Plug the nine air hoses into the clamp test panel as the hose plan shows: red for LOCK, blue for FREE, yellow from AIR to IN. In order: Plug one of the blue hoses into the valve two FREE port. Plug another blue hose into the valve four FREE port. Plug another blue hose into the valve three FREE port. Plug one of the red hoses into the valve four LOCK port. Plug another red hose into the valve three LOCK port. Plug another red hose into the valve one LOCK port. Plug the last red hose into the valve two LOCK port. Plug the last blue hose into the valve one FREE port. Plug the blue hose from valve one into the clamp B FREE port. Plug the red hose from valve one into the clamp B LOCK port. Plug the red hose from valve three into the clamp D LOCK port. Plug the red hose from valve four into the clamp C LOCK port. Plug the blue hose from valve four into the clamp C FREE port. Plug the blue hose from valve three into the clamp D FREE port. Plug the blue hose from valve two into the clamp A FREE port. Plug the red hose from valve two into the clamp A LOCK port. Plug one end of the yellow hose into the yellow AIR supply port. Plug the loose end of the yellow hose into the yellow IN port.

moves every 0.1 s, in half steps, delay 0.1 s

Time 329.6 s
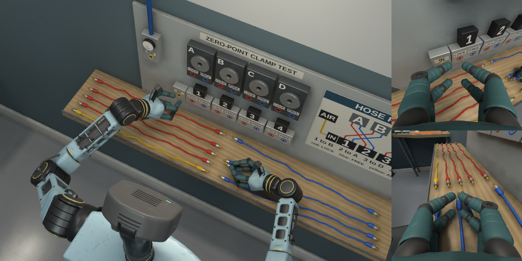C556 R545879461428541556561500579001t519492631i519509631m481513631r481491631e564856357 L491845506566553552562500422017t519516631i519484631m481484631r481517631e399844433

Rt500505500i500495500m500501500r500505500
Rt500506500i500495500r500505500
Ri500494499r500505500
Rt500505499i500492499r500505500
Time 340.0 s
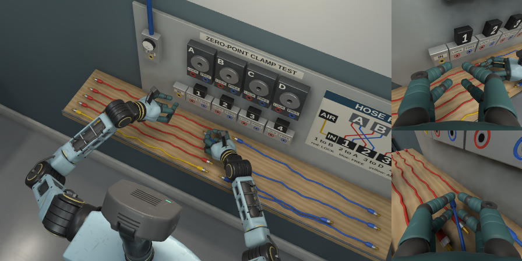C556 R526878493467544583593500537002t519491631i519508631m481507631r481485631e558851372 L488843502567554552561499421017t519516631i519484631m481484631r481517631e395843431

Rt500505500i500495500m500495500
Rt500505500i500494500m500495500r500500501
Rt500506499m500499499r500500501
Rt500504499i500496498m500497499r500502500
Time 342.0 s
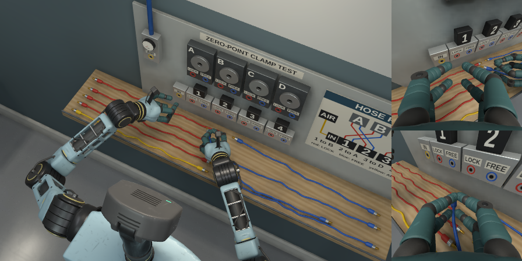C556 R525862484489545589599500512000t519497630i519505632m481502631r481485631e551859364 L488843502567554552561499421017t519516631i519484631m481484631r481517631e395843431

R506470490498550501500
R505470488498550501500
R505472488497550499500
R504472491497550499500e448486530
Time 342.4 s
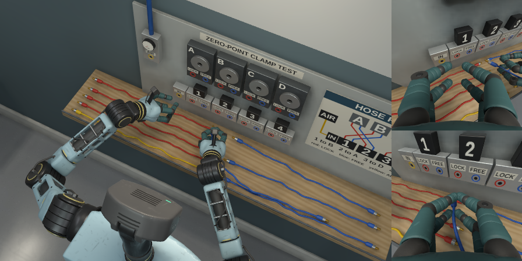C556 R526857483513546588599501485000t519497630i519505632m481502631r481485631e539861366 L488843502567554552561499421017t519516631i519484631m481484631r481517631e395843431

R505472493497550499500e466476539
R506472495500548500500e483470546
R513476498500544500500e495466547
R522480505500538500500e501466547
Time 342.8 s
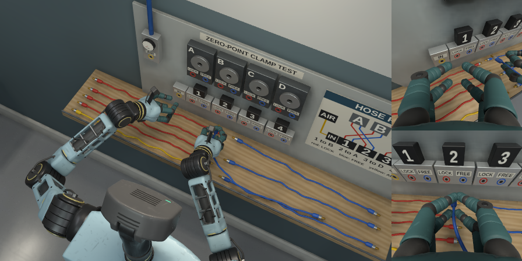C556 R528853481536547581591500459000t519497630i519505632m481502631r481485631e533858372 L488843502567554552561499421017t519516631i519484631m481484631r481517631e395843431

R528484511500528500500
R530490512500520500500
R523496511
hold
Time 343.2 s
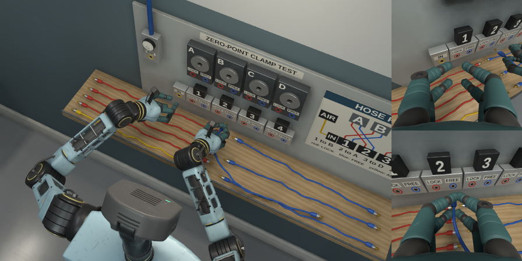C556 R532850483550547573582500443000t519497630i519505632m481502631r481485631e533854378 L488843502567554552561499421017t519516631i519484631m481484631r481517631e395843431

hold
hold
hold
R504496500505488497500
R506494504513480494500
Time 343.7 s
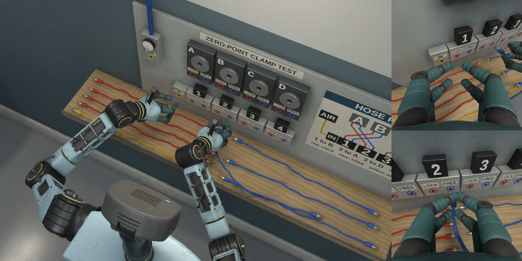C556 R533850484551547572581500442000t519497630i519505632m481502631r481485631e533853379 L488843502567554552561499421017t519516631i519484631m481484631r481517631e395843431

R508494507513480494500
R509496509 L503498496
R507498510
R507498510
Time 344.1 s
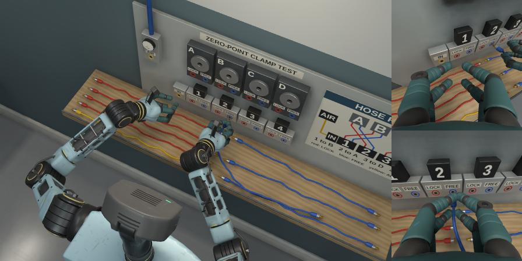C556 R534850485546542579586501449000t519497630i519505632m481502631r481485631e536855376 L488843502567554552561499421017t519516631i519484631m481484631r481517631e395843431

R506498508
R506498508
hold
R504500503
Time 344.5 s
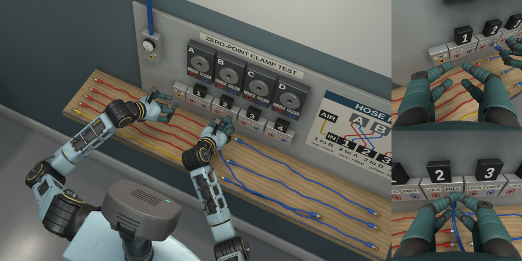C556 R535849487545541579586501450000t519497630i519505632m481502631r481485631e537854377 L488843502567554552561499421017t519516631i519484631m481484631r481517631e395843431

hold
hold
R508506507
R513512513
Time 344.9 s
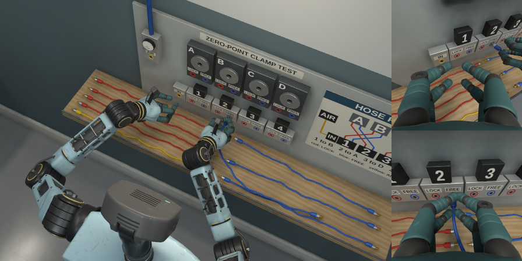C556 R535849488545541579587501450000t519497630i519505632m481502631r481485631e537854377 L488843502567553552561499421017t519516631i519484631m481484631r481517631e395843432

R516514519
R518510522
R518504522
R518502522
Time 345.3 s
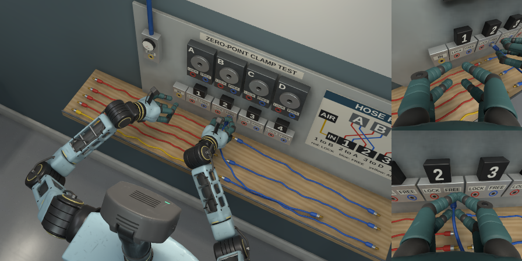C556 R536851489545542579587501450000t519497630i519505632m481502631r481485631e537853378 L488842502567553552561500421017t519516631i519484631m481484631r481517631e395843432

R519504520m500457458
R514506515
R506502504
R499500494e506502495
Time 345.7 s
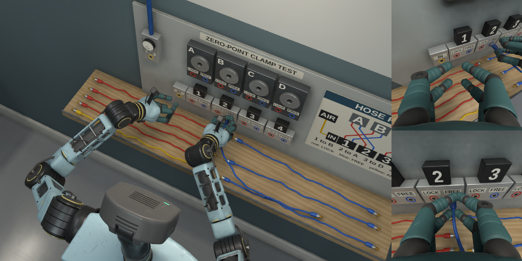C556 R537851491545542579587501450000t519497630i519505632m481502631r481485631e537852379 L488842501567553552561500421017t519516631i519484631m481484631r481517631e395843432

R496500488
R495500485
R496498487
hold
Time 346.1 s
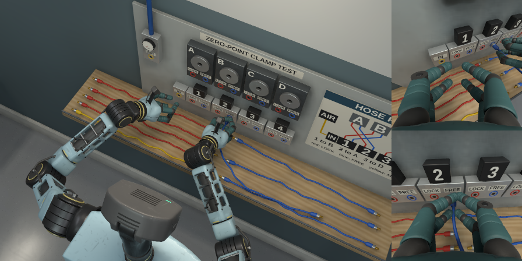C556 R536851489545542579587501450000t519497630i519505632m481502631r481485631e537853378 L489843502567554551561499421017t519516631i519484631m481484631r481517631e395843432

hold
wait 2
Rt500530478i500455458m500457459r500544466
R500498496t500521485i500464471m500467472r500537476
R501498497t500502496i500488491m500491492r500517493
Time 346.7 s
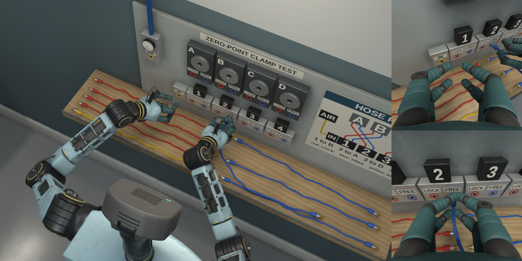C556 R536851489546541579586501450000t519497630i519505632m481502631r481485631e537853377 L488843502567554551561499421017t519516631i519484631m481484631r481517631e395843431

R502498499t500489500i500509498m500512499r500500499
Rt500488501i500512499m500514499r500498500
Rm500514500
R500492496i500507501m500509501r500497501
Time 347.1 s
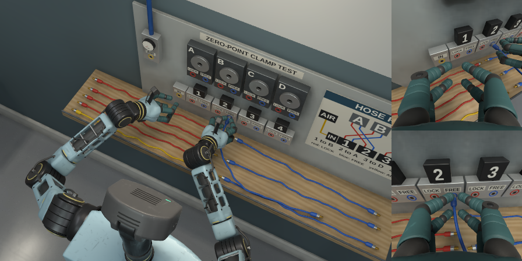C556 R536851489546541579586501450009t519486630i519512630m481512630r481484631e537853378 L488843502567554552561499421017t519516631i519484631m481484631r481517631e395843431

R500488496m500503500r500499500
R498480492500498500500
R500472487500496500500m500499500 L503498496
R510466479500488500500 L513498491
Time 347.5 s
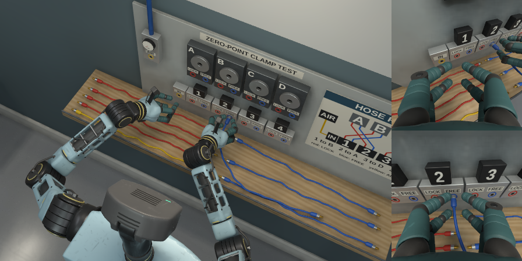C556 R536849489545541579587501450017t519483631i519516631m481517631r481483631e537853378 L488843502567554551561499421017t519516631i519484631m481484631r481517631e395843431

R522466473500480500500 L530498480
R537474466500470500500 L559498466
R548484463500462500500 L588498452
R554504460500456500500e589516436 L609498441
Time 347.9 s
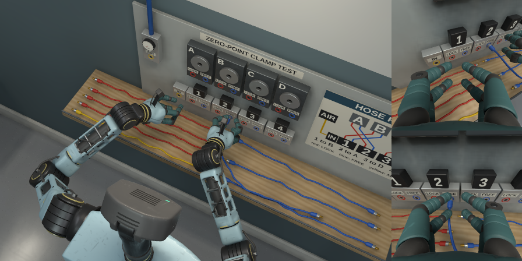C556 R539844485535542584592501461017t519483631i519516631m481517631r481483631e542855375 L494843499567554551561499421017t519516631i519484631m481484631r481517631e398844432

R553522458502452499500 L620496436
R551542459502452499500 L619496434e593518512
R548558458502450499500 L612496438e589512509
R551568459502450499500 L590496448
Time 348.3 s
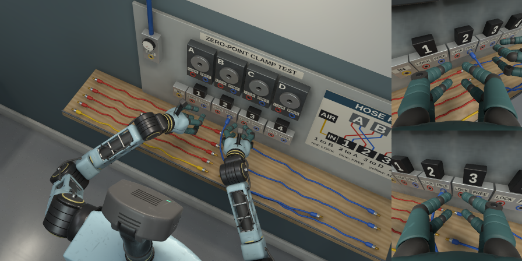C556 R547848479513541590599500486017t519483631i519516631m481517631r481483631e556857363 L513843490567554552561500421017t519516631i519484631m481484631r481517631e412848434

R555574457500450500500 L566498463
R560578459501452502500 L538498477
R561576461501456502500
R554562469501466502500
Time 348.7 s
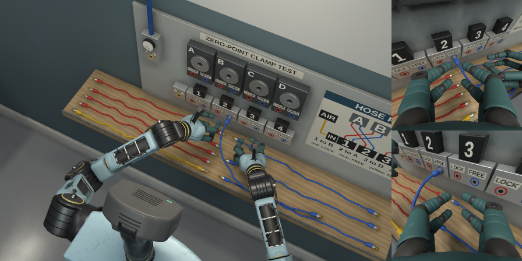C556 R554861473488541590599500514017t519483631i519516631m481517631r481483631e571854350 L524842484567554552561500421017t519517631i519484631m481484631r481517631e422849435

R544544476501478502500
R527526487501488502500
hold
hold
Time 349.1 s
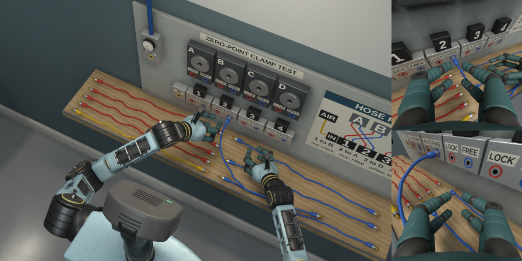C556 R561868469476540589597500526017t519483631i519516631m481517631r481483631e581847344 L524843484567554552561500421017t519517631i519484631m481484631r481517631e423849435

hold
R499498498
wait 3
R497498499
hold
hold
R496498497
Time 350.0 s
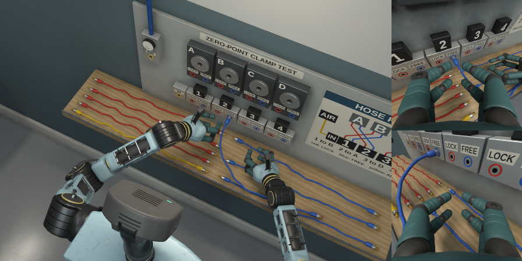C556 R561868469475540588596501527017t519483631i519516631m481517631r481483631e581846344 L524843484567554552561500421017t519517631i519484631m481484631r481517631e423849435

hold
hold
R497498499
R496504511
R490514529499498498500
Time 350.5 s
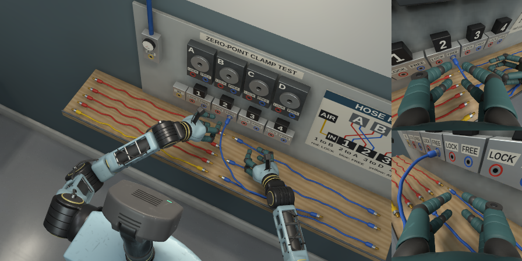C556 R561868469475540588596501527017t519483631i519516631m481517631r481483631e581846344 L524843484567554552561500421017t519517631i519484631m481484631r481517631e423849435

R483526555
R477536579
R473536589
R473528589
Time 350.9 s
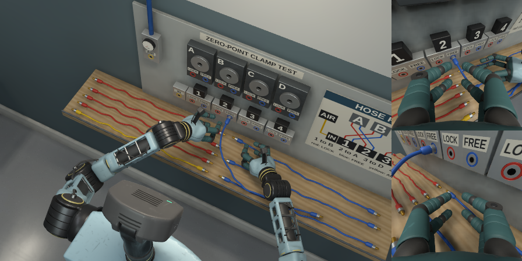C556 R559873478474540588596500528017t519483631i519516631m481517631r481483631e578847351 L524843484567554552561500421017t519517631i519484631m481484631r481517631e423849435

R477524571
R484522548
R490524525
R496522509
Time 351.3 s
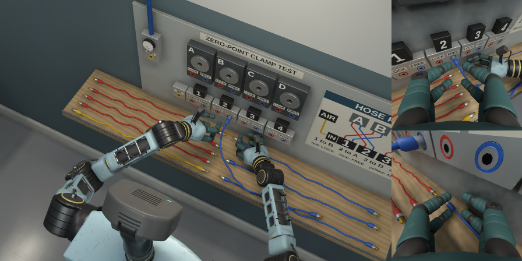C556 R555877490474540588596500528017t519483631i519516631m481517631r481483631e571847364 L524843484567554552561500421017t519517631i519484631m481484631r481517631e423849435

R498518501
hold
hold
hold
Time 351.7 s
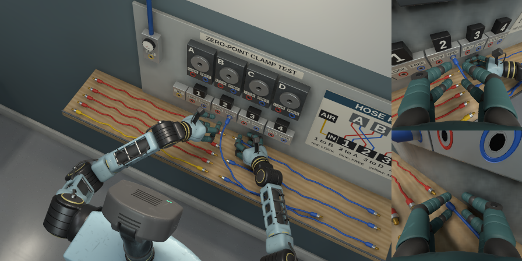C556 R555879491475540588596500528017t519483631i519516631m481517631r481483631e569847366 L524842483567554552561500421017t519517631i519484631m481484631r481517631e423849435

Rt500505500i500495500m500496500r500504500
hold
R499504498498500501500t500505500i500495500
Rt500505500i500495500m500495500r500505500
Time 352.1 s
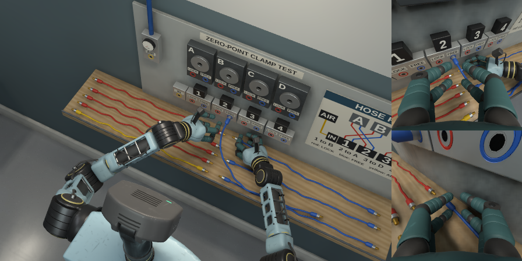C556 R555879491475540588596500527009t519487631i519513631m481516631r481484631e569847366 L524842484567554552561500421017t519517631i519484631m481484631r481517631e423849435

Rt500505500i500495500m500494500r500505500
Rt500505500i500495500r500505500
Rt500505500i500495500m500494500r500505500
Rt500505500i500495500m500493499r500506500
